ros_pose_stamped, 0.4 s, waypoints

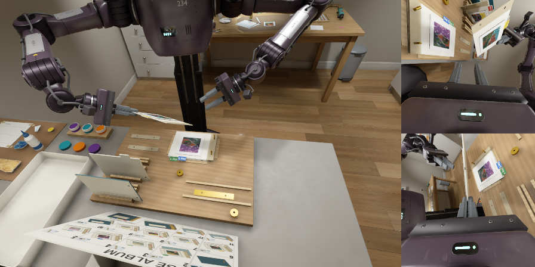R 450 -159 220, -29 77 -56, 62 -30 -73, 1. L 383 92 180, 17 -88 -44, -9 -46 89, 30. Base. Camera 984 96 663, -68 -4 -73, 2 100 -8
right_pose: {position: {x: 0.4504, y: -0.1594, z: 0.2197}, orientation: {x: -0.804, y: -0.368, z: -0.031, w: 0.466}}
right_gripper: {position: 0.0013}
left_pose: {position: {x: 0.3829, y: 0.0922, z: 0.1797}, orientation: {x: 0.848, y: 0.008, z: 0.095, w: 0.521}}
left_gripper: {position: 0.0298}
base: {forward: 0.0000, left: 0.0000, turn_left: 0.000}

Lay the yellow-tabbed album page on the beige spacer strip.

right_pose: {position: {x: 0.4222, y: -0.0914, z: 0.2207}, orientation: {x: -0.753, y: -0.176, z: 0.036, w: 0.633}}
right_gripper: {position: 0.0003}
left_pose: {position: {x: 0.3523, y: 0.0914, z: 0.2128}, orientation: {x: 0.740, y: 0.044, z: 0.062, w: 0.668}}
base: {forward: -0.0001, left: 0.0000, turn_left: 0.000}
